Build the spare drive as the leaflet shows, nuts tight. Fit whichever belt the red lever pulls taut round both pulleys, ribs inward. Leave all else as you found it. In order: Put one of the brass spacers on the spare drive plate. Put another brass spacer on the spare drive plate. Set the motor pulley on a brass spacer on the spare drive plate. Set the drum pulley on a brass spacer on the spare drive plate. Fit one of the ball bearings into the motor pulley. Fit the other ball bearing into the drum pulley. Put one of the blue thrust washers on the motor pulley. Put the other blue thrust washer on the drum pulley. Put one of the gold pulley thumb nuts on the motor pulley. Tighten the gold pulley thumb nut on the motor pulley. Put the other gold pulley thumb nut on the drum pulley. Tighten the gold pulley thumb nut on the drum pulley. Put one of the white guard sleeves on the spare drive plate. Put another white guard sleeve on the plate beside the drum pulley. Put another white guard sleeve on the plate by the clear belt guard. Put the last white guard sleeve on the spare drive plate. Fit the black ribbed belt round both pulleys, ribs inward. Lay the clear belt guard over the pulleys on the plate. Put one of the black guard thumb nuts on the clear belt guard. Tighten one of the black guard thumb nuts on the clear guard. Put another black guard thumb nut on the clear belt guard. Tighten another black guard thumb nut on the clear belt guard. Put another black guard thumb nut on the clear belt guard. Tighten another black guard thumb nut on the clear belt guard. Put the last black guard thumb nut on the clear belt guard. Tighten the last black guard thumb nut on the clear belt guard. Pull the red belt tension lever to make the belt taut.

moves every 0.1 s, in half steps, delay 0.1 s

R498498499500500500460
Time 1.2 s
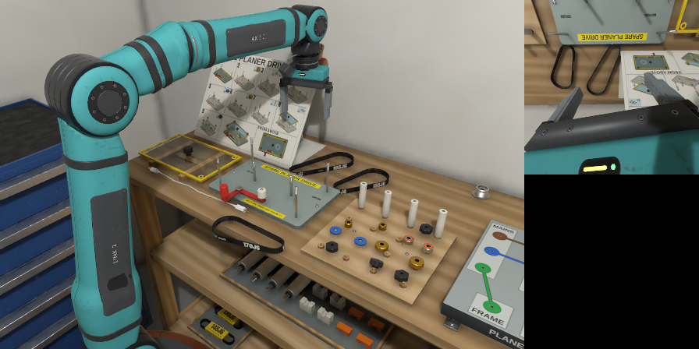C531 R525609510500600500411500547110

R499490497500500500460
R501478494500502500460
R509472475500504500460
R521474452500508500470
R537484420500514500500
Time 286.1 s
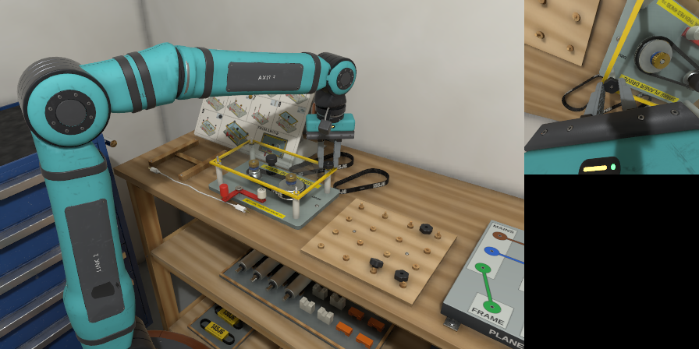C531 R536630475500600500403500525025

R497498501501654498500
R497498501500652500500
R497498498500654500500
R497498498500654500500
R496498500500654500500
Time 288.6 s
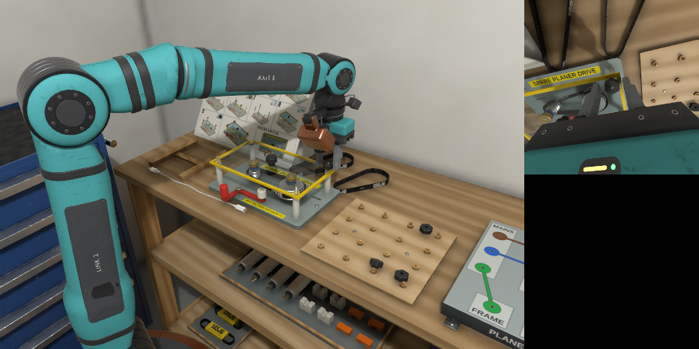C531 R536630475500600500578500437039

R497498498500368500500
R497498498500352500500
R498496499500346500500
R498496499500346500500
R498496499500344500500
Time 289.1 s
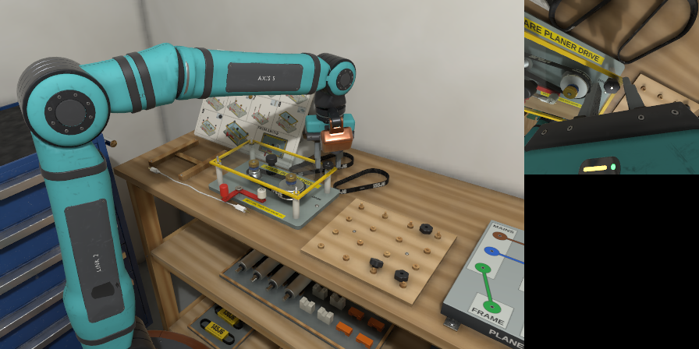C531 R536630475500600500598500521039

R498498499500344500500
R497498501500344500500
R497498501501344498500
R496496500501346498500
R497496498501346498500
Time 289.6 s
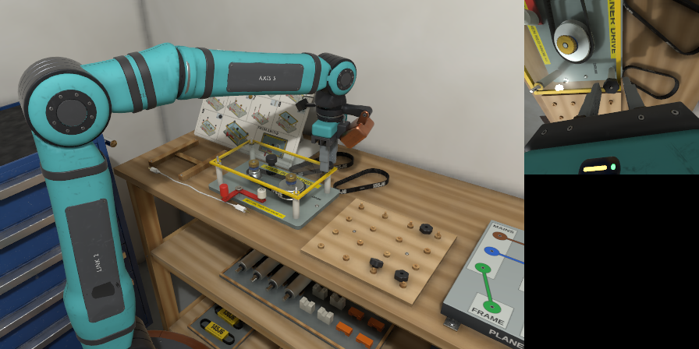C531 R536630475500600500541500591039

R497496498500346500500
R498498499500344500500
R498498499500344500500
R498498499500344500500
R498496499500344500500
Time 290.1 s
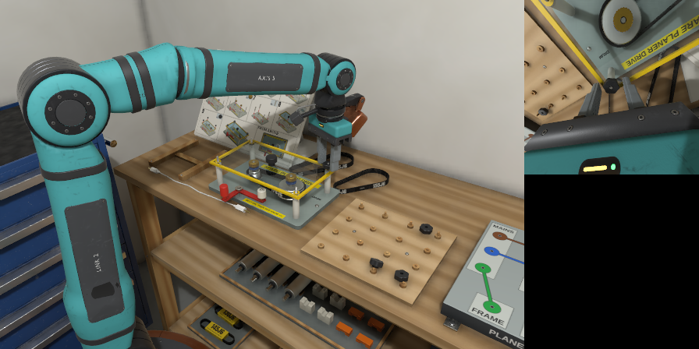C531 R536630475500600500442500581039

R498496499500344500500
R498496499500346500500
R498498499500346500500
R497498498500352500500
R497498501500390500500
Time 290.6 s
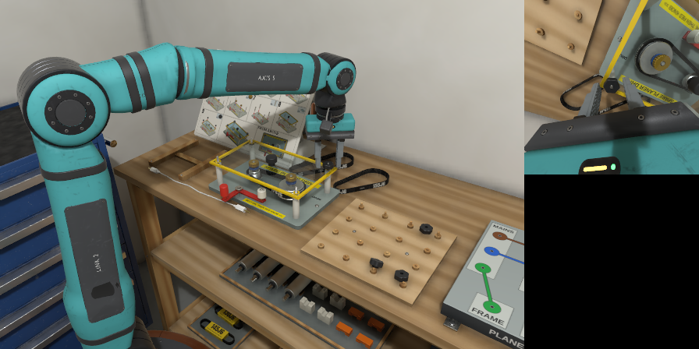C531 R536630475500600500402500481039

hold
R497498501500474500500
hold
hold
hold
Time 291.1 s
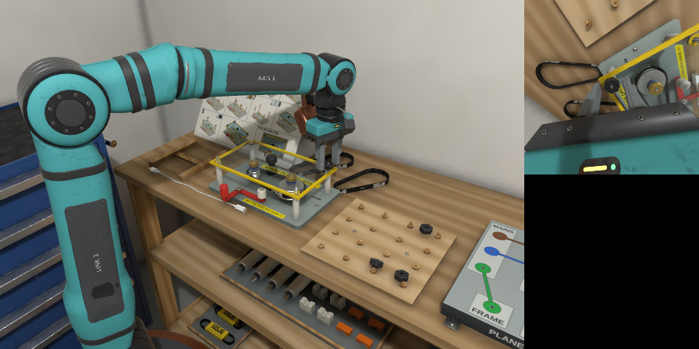C531 R536630475500600500416500445039

R497496498500504500461
R498496499500516500500
R498496499500552500500
R498496499500592500500
R498496499500626500500
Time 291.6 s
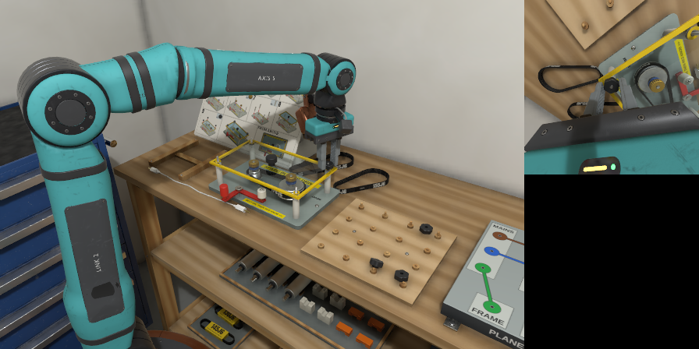C531 R536630475500600500410500457027

R498496499500642500500
R497496498500648500500
R497496498500648500500
R497496498500648500500
R497496498500648500500
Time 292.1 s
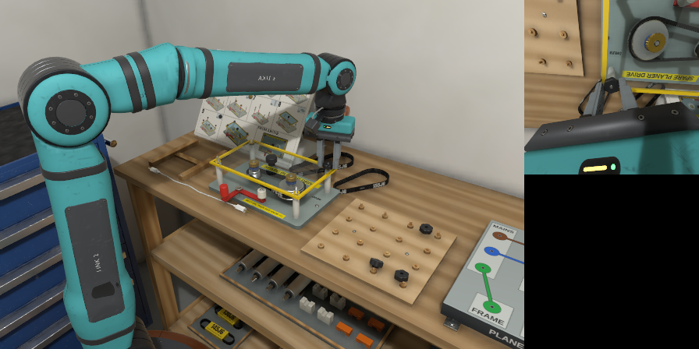C531 R536630475500600500412500548027

R497496498500648500500
R497498498500648500500
R496498500500648500500
R496498500500650500500
R496498500500650500500
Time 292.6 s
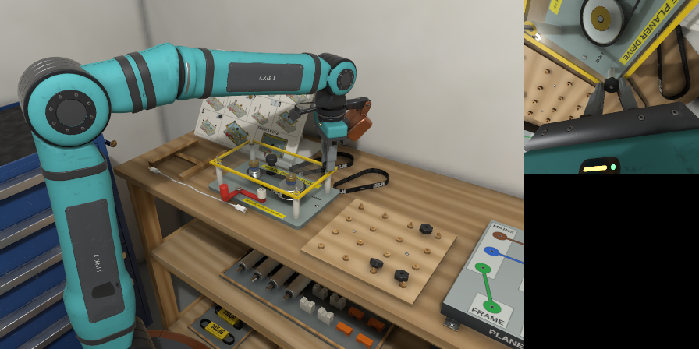C531 R536630475500600500492500600027

R496498500500650500500
R496498500500650500500
R498498499500650500500
R498498499500650500500
R498498499500642500500
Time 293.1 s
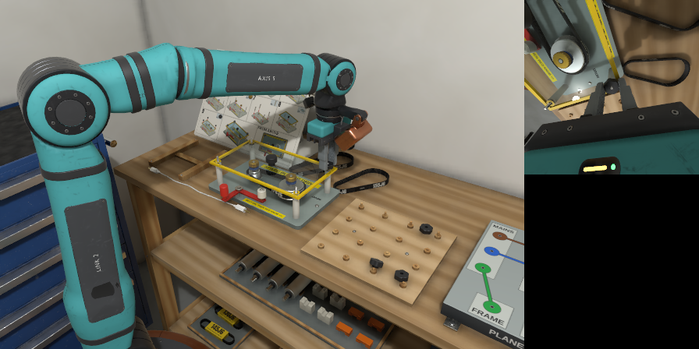C531 R536630475500600500579500561026

R498498499500606500500
hold
R497496498500528500500
hold
hold
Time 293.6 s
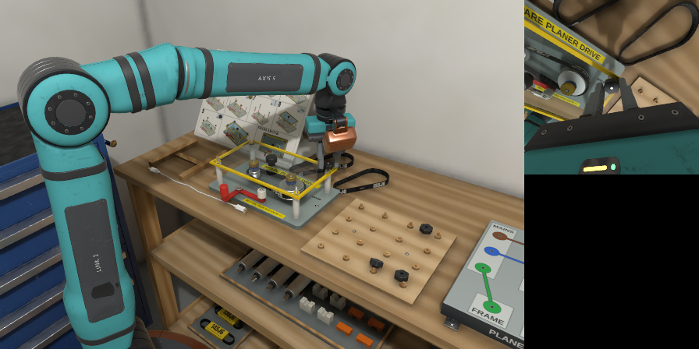C531 R536630475500600500600500510027

hold
R497496501500544500500
R497496501500580500500
R497496501500582500500
R498498499500554500500
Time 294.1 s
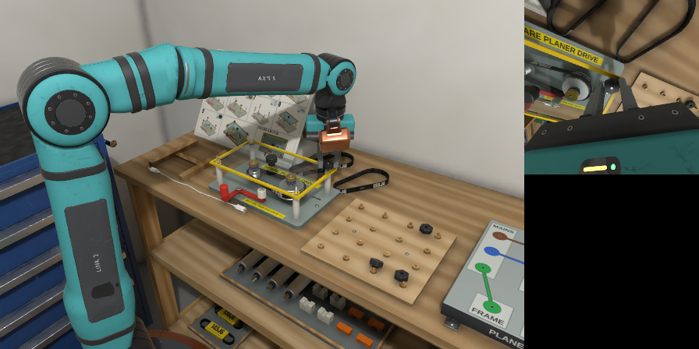C531 R536630475500600500599500485027

R497498498
hold
hold
hold
R497494498500502500514
R497488498
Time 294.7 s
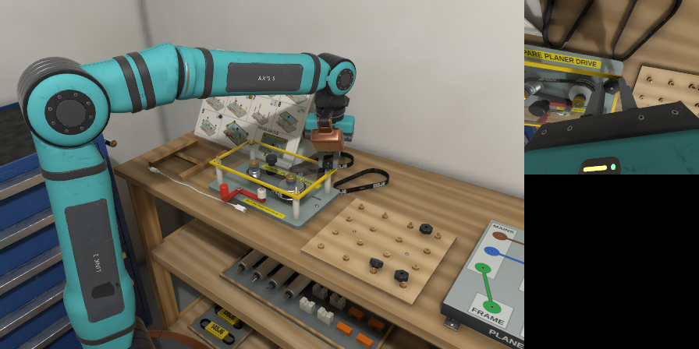C531 R536630475500600500596500470025

R497472494497498501500
R501458491497490501500
R504460477495472504500
R510472459493452508500
R516488440490426513500
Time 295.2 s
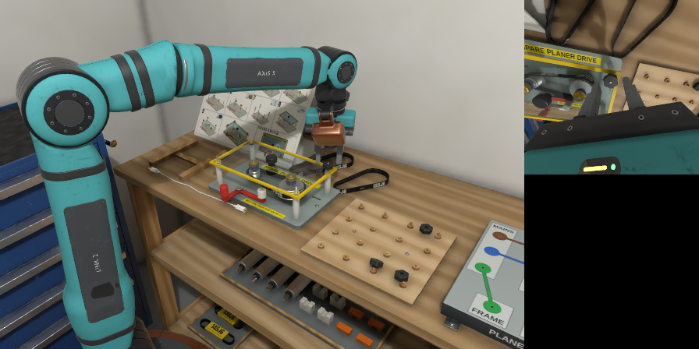C531 R537625473499600499597500477039

R521494424490408517500
R525496413490394522500
R525496408491388525500
R526496407493386528500
R526496407495388529500
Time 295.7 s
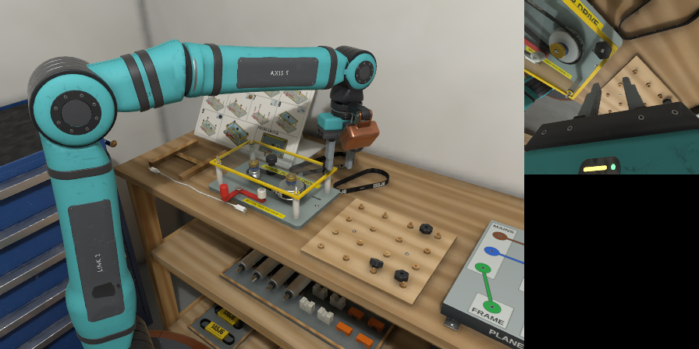C531 R541624458490599489591513539039

R526496407497388533500
R524496406499388534500
R524496406501390538500
R524496406504390541500
R526494407506392545500
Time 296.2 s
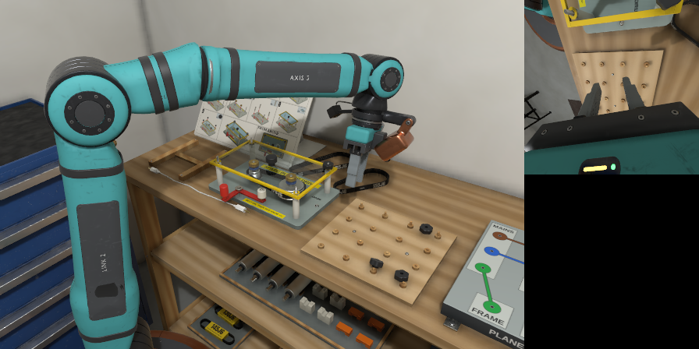C531 R547624440481595477535529589039

R526494407509392549500
R526494407511394550500
R525496408512396551500
R525494413514402552500
R522498418515412550500
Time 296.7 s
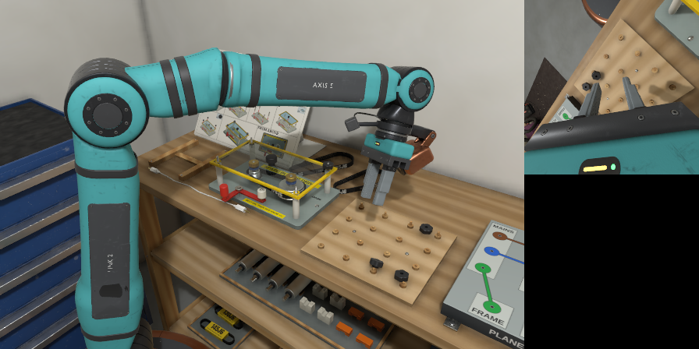C531 R553623422471589465460521589039

R518522432513428542500
R513550450509448533500
R503574467505468519500
R496588479
R489580482
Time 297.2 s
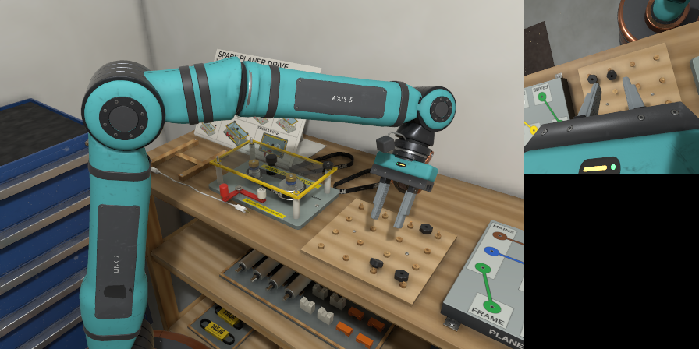C531 R556631411465584458424501566039

R485564482
R486538485
hold
hold
hold
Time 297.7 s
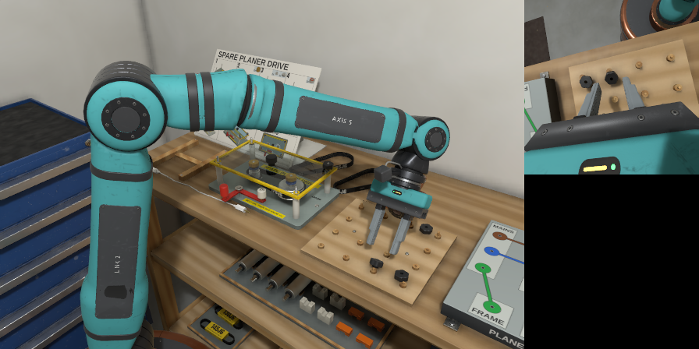C531 R554641409465584458424501564039

R498498499
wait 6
R492510493498498499500
R487524486498498496500
R481536480
R481536480498498496500
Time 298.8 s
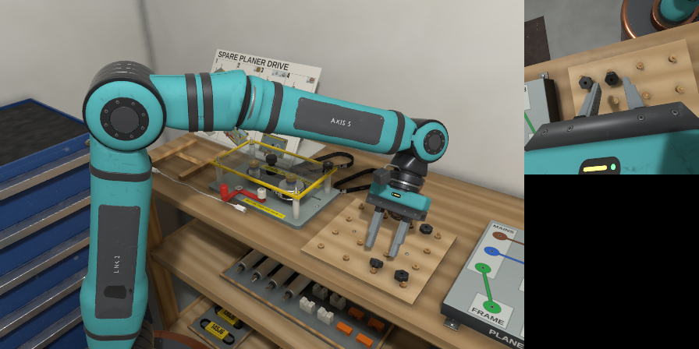C531 R553644407466584457423502564039

R486526485
hold
hold
hold
hold
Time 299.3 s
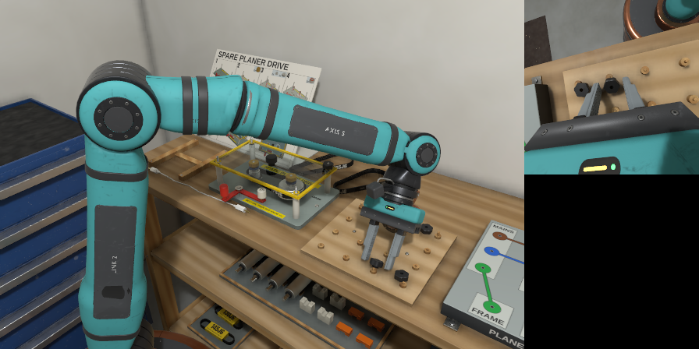C531 R551648405468584456423503563039

R498498499500500500461
hold
hold
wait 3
R501484505
R506468510
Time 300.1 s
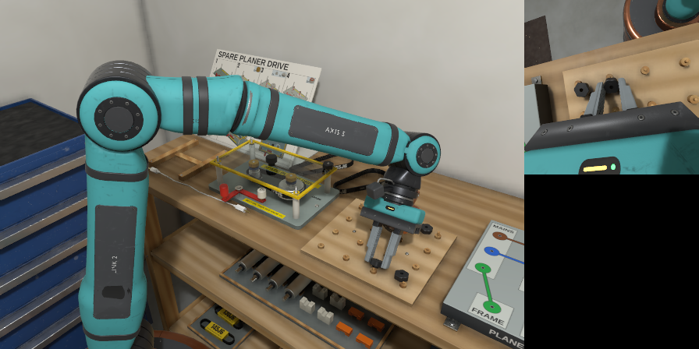C531 R552648405468584456423503563025

R505438512
R504412509
R500380504502498501500
R494358506505492503500
R481362517516474509500
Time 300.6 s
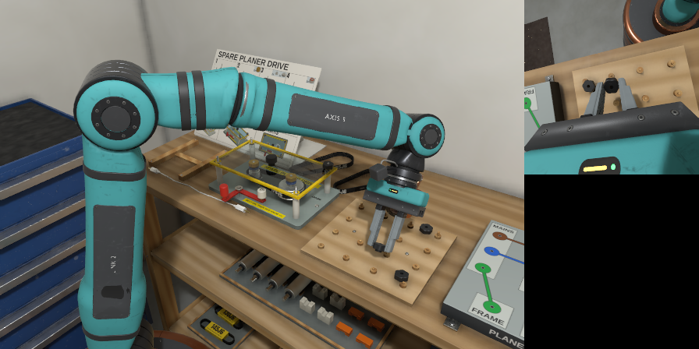C531 R553637407468584456423503563025

R466380531526454515500
R452422548537430519500
R441456558544414523500
R437484565549404523500
R436496567549400523500
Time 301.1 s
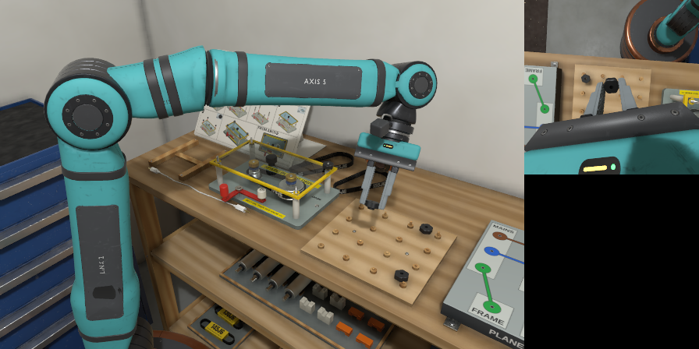C531 R547616413473588462407487535025

R436498567548396521500
R436500567546394517500
R436500567543392513500
R433500568542392511500
R435500569540390507500
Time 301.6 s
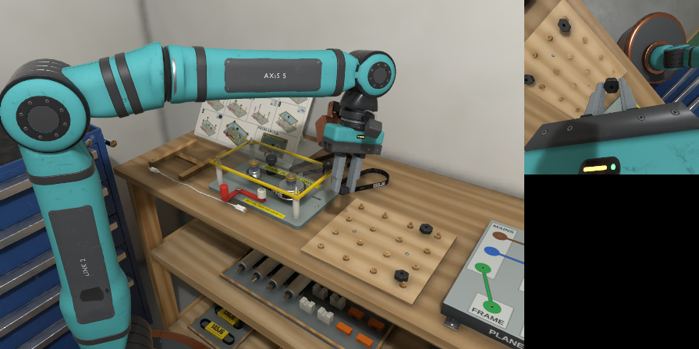C531 R534616428483596476415474455025

R435498569536390505500
R436498567534388501500
R436498567532390497500
R438498564528394495500
R444500558523402492500
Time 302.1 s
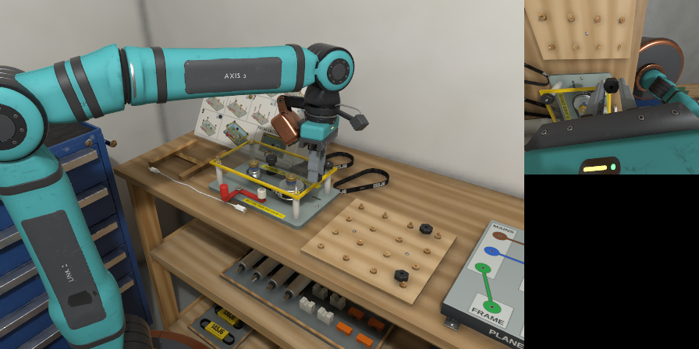C531 R521617441494599491470489405025

R455510546518422492500
R468522532513444494500
R481534517
R491540508504484498500
R496532502
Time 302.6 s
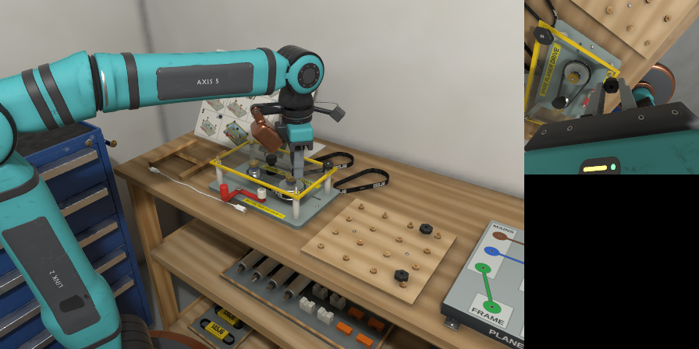C531 R514620449500600500514500401025

R498518499500498500500
hold
hold
R498498499
hold
